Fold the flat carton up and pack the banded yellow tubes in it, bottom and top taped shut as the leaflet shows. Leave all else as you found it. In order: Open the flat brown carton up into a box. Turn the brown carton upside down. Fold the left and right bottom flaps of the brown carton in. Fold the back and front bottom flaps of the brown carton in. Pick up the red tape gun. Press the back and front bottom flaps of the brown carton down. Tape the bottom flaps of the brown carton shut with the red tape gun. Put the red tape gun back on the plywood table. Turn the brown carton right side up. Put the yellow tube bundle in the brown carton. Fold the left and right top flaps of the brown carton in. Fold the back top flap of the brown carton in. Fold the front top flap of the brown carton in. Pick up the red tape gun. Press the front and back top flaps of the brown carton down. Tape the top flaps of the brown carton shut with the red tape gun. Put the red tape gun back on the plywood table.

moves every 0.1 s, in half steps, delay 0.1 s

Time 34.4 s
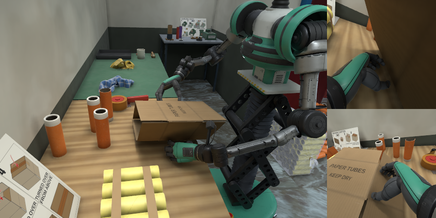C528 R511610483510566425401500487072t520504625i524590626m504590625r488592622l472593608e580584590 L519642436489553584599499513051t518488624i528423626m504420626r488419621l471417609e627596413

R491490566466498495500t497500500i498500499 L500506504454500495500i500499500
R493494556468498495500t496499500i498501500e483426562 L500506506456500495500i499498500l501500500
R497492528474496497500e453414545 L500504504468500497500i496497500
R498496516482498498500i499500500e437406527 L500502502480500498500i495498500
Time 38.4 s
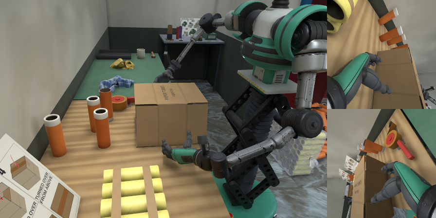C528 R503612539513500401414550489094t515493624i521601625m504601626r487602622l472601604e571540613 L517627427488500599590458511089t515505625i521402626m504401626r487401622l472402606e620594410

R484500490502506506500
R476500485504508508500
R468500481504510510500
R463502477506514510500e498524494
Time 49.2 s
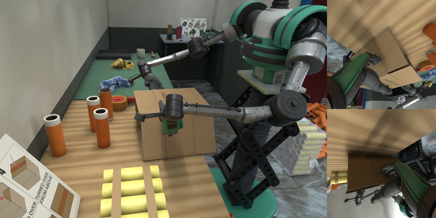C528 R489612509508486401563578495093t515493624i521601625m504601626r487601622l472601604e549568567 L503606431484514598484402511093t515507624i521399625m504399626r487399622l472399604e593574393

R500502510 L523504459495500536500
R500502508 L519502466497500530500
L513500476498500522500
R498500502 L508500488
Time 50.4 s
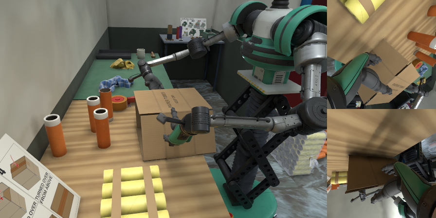C528 R490613511510487401557582496092t515494625i521600626m504601626r488601622l473600605e550568569 L509609421479511597520403516092t515507624i521400625m504399625r487399622l472399604e609576388

R523506527502488572500t500510502i500495501m500497500r500496500l500498501 L534550493499506560500t500485502i500508502m500503501r500504500l500503502
R527508527500488578500t500495499i500502499m500499500r500498500l500502499 L536556491497504564500t500499500i500501500m500501500
R526508521496488580500t500499499i500499500m500497500r500497500l500499501 L534552493493504562500t500489501i500506501m500505501r500502500l500502501
R524510509488488578500t500497498i500499499e561514559 L528544499487500554500t500505499i500497499m500502500r500501500
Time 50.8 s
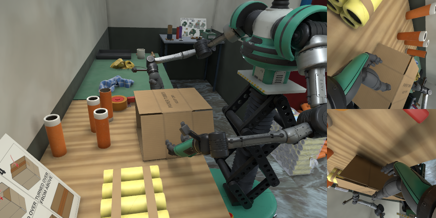C528 R495615516523496403510599499084t515498626i521596626m504598626r488597622l472600605e561573585 L516618420481504598558420515080t515498625i521405626m504401625r487403622l473404607e621583393

R520512500480490576500 L522534508481498546500t500499500i500499500r500502500l499500500
R520514494476490577500t500501500i500501500m500500499l500498501 L518528512477496541500t500488500i500506500m500504500r500501500
R520514494476492577500t500510501i500496500m500496499r500499500 L518526512477494539500t500502499i500502499m500503500r500501500
R520514492474492577500t500502500i500499500m500499500 L520526512477494539500t500495500i500503500m500503500r500501500
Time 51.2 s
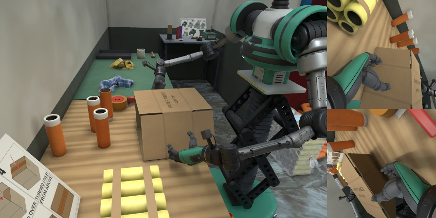C528 R500618516531499405456588484082t515498625i521596626m504595625r488596622l473596607e573577594 L520626421478511597581446525069t515491626i521408626m504405626r487405622l472404607e630590402

R520512492474492575500t500505500i500497500m500498500r500499500l500499500 L520526514477494539500t500509499i500497499l500501500
R520512492476492575500t500515500i500492501m500495501 L518526514477496539500r500501500
R520508490480494574500t500498499i500500499m500500501 L514528514477498537500
R516498486490504570500i500503499m500501500 L506528516477506533500l501502501
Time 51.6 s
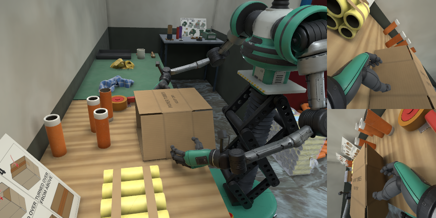C528 R504620515537501407419549469065t515510625i521589626m504591625r488595622l473594607e584586590 L524631423470519594591475534076t515498625i521407625m504407626r487406622l472405607e637594412

R514484480499516564500 L500526518477516529500
R513474474505520556500i500502500 L496520516478520522500
R513468468507518546500m500501500 L496518512482518516500l500499500
R513466460509512528500e528500505 L498512506488514508500l499498499
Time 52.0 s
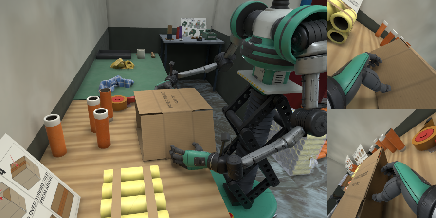C528 R506617510524516404403509478078t515501624i521594625m504593625r488595622l472595607e596592586 L525637426475528593596498526078t515500625i521406625m504407626r487406622l473407608e633597418

R513464452510504514500 L498506500
R513466446512500506500 L500502494
R513470444516498504500 L502504494500502498500m500499500
R515474438520498506500 L502502494500500498500
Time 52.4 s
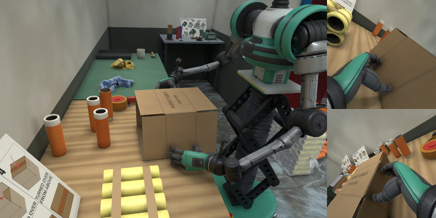C528 R508611500518526405402501481078t515500624i521593625m504594625r488595622l472595607e598591589 L525638426479531593598501522078t516500625i521406625m504407625r487406622l473408608e630597417

R515480434524498507500 L502500494
R516490432530498507500 L504500492502496498500
R517496436534498507500 L502500492i500501501
R515502440536498509500 L502498494
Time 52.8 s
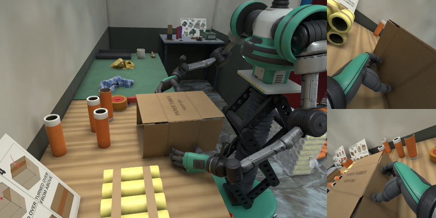C528 R511609487518545412402500480078t515500624i521594625m504594625r488595622l472595607e590587592 L525639424478531593597500523079t515500625i520406625m504407625r487406622l473408608e631597416

R513508444536500509500 L502498494500498498500
R511514450534500509500 L502498492i501502500
R509518456532500507500 L502498492
R507518466526500505500 L500498494t500495500m500502500
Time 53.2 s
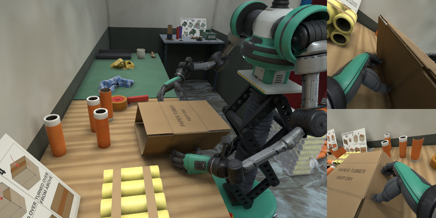C528 R514611477515566426402499479078t515500624i521594625m504594625r488595622l472595607e586591583 L526639423477531592597498525078t515500625i520407626m504407625r487406622l473408608e631597416

R505514476520500504500 L500498496500500498500t500486501i501505501m500504500
R504508488 L500498498t500501500i501499500m500499500
Ri501499500 Lm500498500
Lt500508499
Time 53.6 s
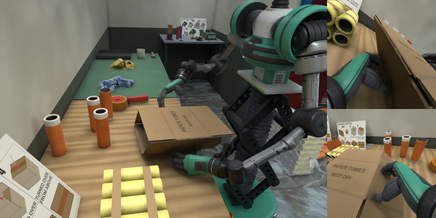C528 R514614473513574434402500479079t515500624i521594625m504594625r488595622l472595607e584593576 L526639422477531592597497525071t515494625i520408626m504408625r487406622l473408608e631596415

Lt500504499i502498499
hold
Ri500498501
hold
Lt501500500
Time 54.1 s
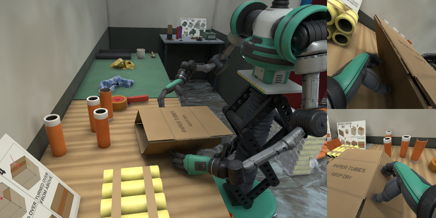C528 R514614473514574434402500479079t515500624i521594626m504594625r488595622l472595607e584593576 L526639422477531592597497525079t514500624i521406625m504407625r487406622l473408608e631596415

R500500502l500501500
R496494512494498498500 L500498506500500502500
R493490526484498496500t500498500i499500500m500501500r500501500l500501500 L498498510t500501500i501498501m500499500r500499500l499495498
R485484544474498495500i500501500 L496498516500500502500e504502502
R481482556468498491500i500502500m500502500r500502500l500501500 L496498522502498502500t500502500i501498501m500498500r500498500e504502504
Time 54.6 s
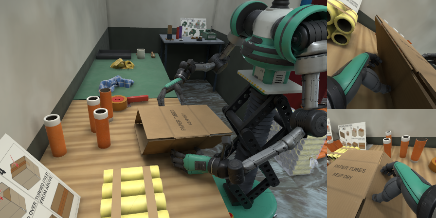C528 R514613475515571431402500479079t515500624i521593626m504594625r488595622l472596607e585592579 L525639423477531592597498525080t515500624i521405625m504406625r487406622l473408608e632596416

R479488566466498489500 L496496522508500496500m500498500
R482498568466500487500t500498500i500503499m500502500r500502500l500502499 L494492518514502492500t500502500i501499500m500497500r500498500l500497498
R481508564468502483500m500502500 L494490514518502488500m500498500
R483512554470504479500m500502500 L496490512520502484500t500502501i499499500m500498500r500498500l500496498
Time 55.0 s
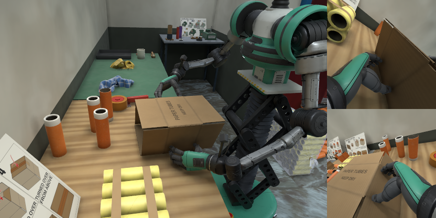C528 R510610487520551417403501478083t515498624i521595626m504596625r488597622l473596607e586586591 L524637427478527594597494525084t515503624i522403626m504404625r487404622l473405607e632597416

R489518536475506473500t500499500i500501500r500501500 L498488506518500480500
R494524518483506466500m500501500r500502500l500503499 L498486502517498476500t500501500m500499500r500498500
R496528506487506464500t500499501i500501501m500501500 L498484502517496476500m500499500
R498530504489506464500t500499500i500501500m500501500 L498484500517496476500t500501500i500499500m500498500r500498500l499496498
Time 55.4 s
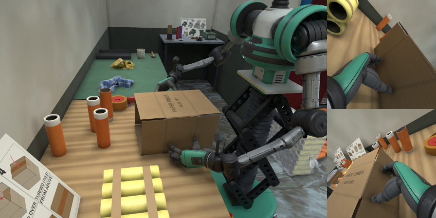C528 R508613495524532408403516480087t515496624i521598625m504598625r488598622l473597606e588585593 L524635429481517597595477523088t515505625i521402626m504402625r487402622l473404606e631596413

R498530502489506462500t500499500i500501500m500502500r500501500 L498486502517496474500t500501500r500499500
R498530502489506462500t500498500i500502500r500502500l500501499 L500486500515496474500t500501500i500499500r500499500
R498530502489508464500 L500484502515496474500m500499500r500499500
R500530502491506464500m500502500l500502499 L500484502517496476500t502501500i500499500m500499500r500498500l499496498
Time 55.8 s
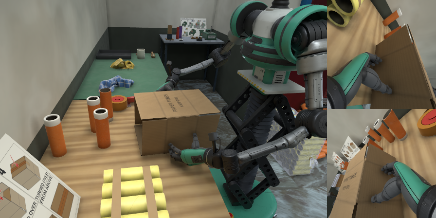C528 R507619496526517405410539482091t515494624i521600625m504599625r488600622l473599605e588587591 L524631429480509598588457522091t514506625i521400626m504400625r487400622l473403606e633594410

R500530502491506464500r500501500 L498486502517496476500t502502500m500499500
R498528502491506466500 L498486502515496476500t503501500
R500520502493504474500m500501500 L498488506510498484500
R500510500496502486500 L498494508506498490500
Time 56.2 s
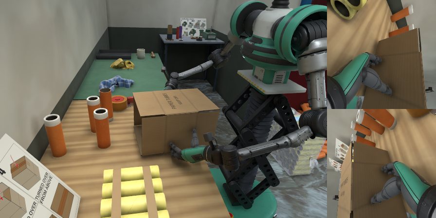C528 R507624497524504403421559483093t515493624i521601626m504601625r488601622l472601604e587588588 L523628429478501597578440519094t515508624i521399626m504399625r487398622l473401605e633592406

R502504496498500494500 L498498510504500496500
L498498510t499500500
Rm498501501 L498498510
hold
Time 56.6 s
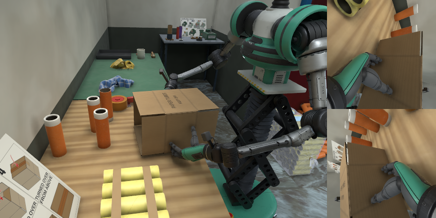C528 R507625497523500403425564483093t515493624i521601626m505601625r488601622l472601604e587588588 L523627429476500597574436519094t516508624i521399626m504397625r487398622l472401605e633591405

Lm501503501
hold
R504502494 Lm501504501
R504500494 L498496510
R504496494m498502501 L498494510
R504484492 L500482510t499499500m500504502
R504470492m498502500 L500470508m500505502
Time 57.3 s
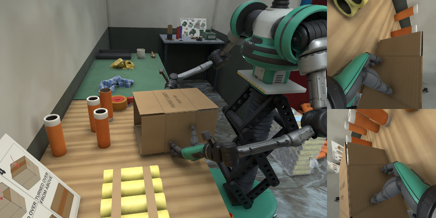C528 R506625497523501403425564483093t515493624i521601626m504601625r488601622l472601604e587588588 L523627430476501597574436519094t515508624i521399626m504398625r487398622l472401605e634591405

R504458492498498498500 L498460508502504500500
R504452494500498496500t501499500m500497501 L498458510504504496500
R506450498502500486500m501496501 L498452514506504488500
R504446502503500476500m501495501 L496450518508504478500m500504501
